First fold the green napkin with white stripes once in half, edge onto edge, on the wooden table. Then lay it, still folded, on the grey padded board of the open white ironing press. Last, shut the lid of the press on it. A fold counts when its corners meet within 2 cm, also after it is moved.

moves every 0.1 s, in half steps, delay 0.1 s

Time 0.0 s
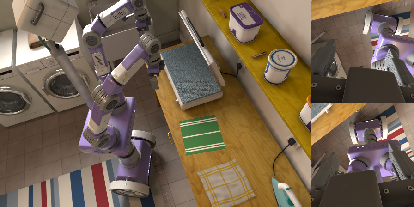C557 R468733429500600500490500401094e415713395 L451733507500600500490500401094e387706487

hold
R500504500 L500504500
R500516500e500516500 L500516500e500516500
R500530500e501534502 L500530500e500532500
R500544500e500542500 L500542500e500542500
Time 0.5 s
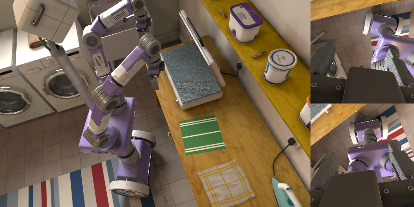C557 R468735429500600500490500401094e414713394 L451735507500600500490500401094e386707487

R500552500e495538493 L500552500e497542497
R500552500e495540493 L500552500e497542497
R500544500e499542498 L499544498e500542500
R500538500e501542502 L500538500e501542502
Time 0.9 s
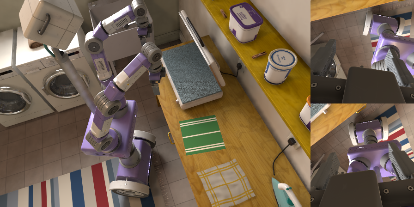C557 R468746429500600500490500401094e414722393 L451746507500600500490500401094e386716487

R500540500e500542500 L501540502e500542500
R500542500e500542500 L500542500e500542500
R500542500e500542500 L500542500e500542500
R500540500e501542502 L500540500e500542500
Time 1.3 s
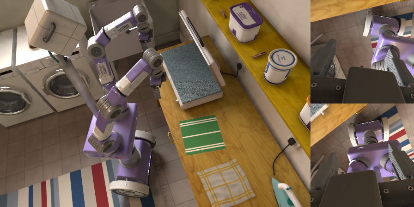C557 R469755429500600500490500401094e414731393 L451755507500600500490500401094e386725487

R500536500e502542504 L500536500e503542501
R500528500e506544508 L500528500e506542504
R500514500e505528507 L500514500e503526503
hold
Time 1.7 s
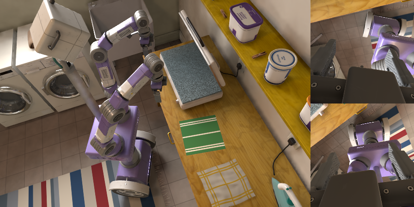C557 R468762429500600500490500401094e414741394 L451762507500600500490500401094e386734487

hold
hold
hold
R497510484504498500500 L515520483503508497476
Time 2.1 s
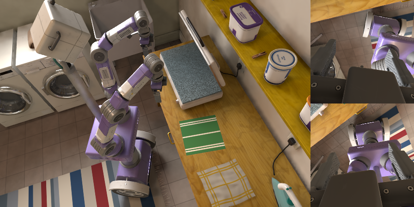C557 R468762429500600500490500401094e415742395 L451761507500600500490500401094e387735487

R495518467506496500500 L528540464508516492500
R493522453511494500500 L537554450511522491500
R494524450513494499500 L543560443512526488500
R493528447513492499500 L549566440513528486500
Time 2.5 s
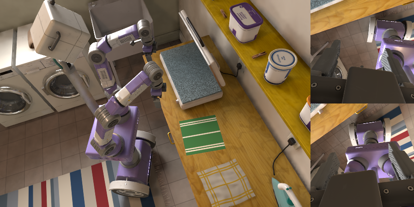C557 R467766422500600506493506400094e410739386 L458770499506600506478507403072e384735485

R491530443513492501500 L550568438513528486500
R491530437515492500500 L551568435513528486500
R493532436515492500500 L554568436513528486500
R493532438513492501500 L554568436513528486500
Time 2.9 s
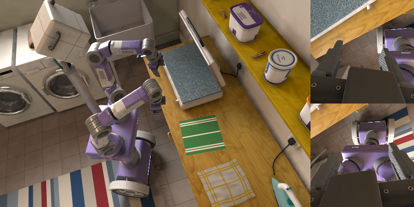C557 R465772409500599516499516401094e401737373 L468785485518597514459520411070e383735485

R492532438513492499500 L554568436513530486500
R491532437514492498500 L553568434513530486500
R491532437515492500500 L553570434513528486500
R493530436513492501500 L554570436513528486500
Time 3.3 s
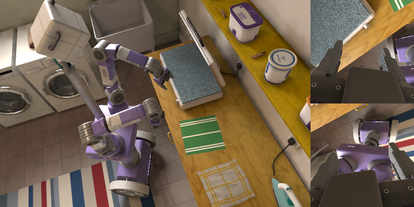C557 R463779396499596527505527404094e394737364 L479800471531593519444534424070e391736490

R493530438513490501500 L555568436513530486500
R492532438515490500500 L555566434512530486500
R491532437515492500500 L554566432513528486500
R490530435513492499500 L554568432513528486500e617552505
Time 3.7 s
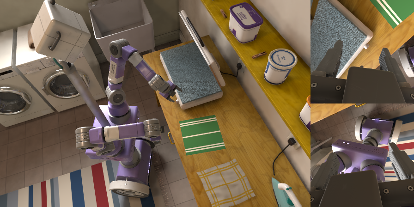C557 R461786383496593537511538408094e389738359 L490814457544588519433546442070e413742499

R491530437513492499500 L554568432513530486500e610554488
R491532437513492501500 L553568434513528486500e598554474
R491532437515492500500 L551568435514528488500
R492532434515492500500 L549566436516528487500
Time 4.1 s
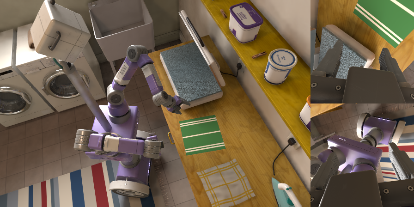C557 R459793369494588547517547413094e389739356 L501829442557581517428558462070e436753497

R491532437513492501500 L547564441515530485500
R491532437513490501500 L538556451513530486500
R491530437513490499500 L530554463513526484500
R492530438513492499500 L521566467511516480500e548554465
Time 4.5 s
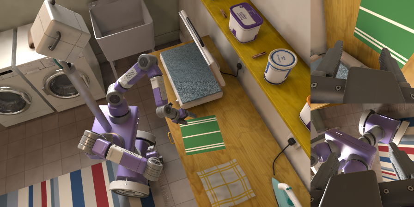C557 R457799355491583556522556420094e394741354 L510842430568573512429569485070e451764488

R491528443513492499500 L514584466507506480500e556572453
R493526447513494499500 L504592474503500477500e554578447
R493522453511494500500 L494588485503498475500e546578448
R493518462509494501500 L485578491503500477500
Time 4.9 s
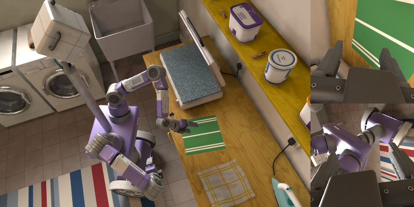C557 R455805343489577563527563427094e403744351 L512860424579560512440580491070e461778478

R494518466507496501500 L487566495504500479500
R497514471506496500500 L490550498502500484500
R497512477504496500500 L492536497502500488500
R497506488 L496518500
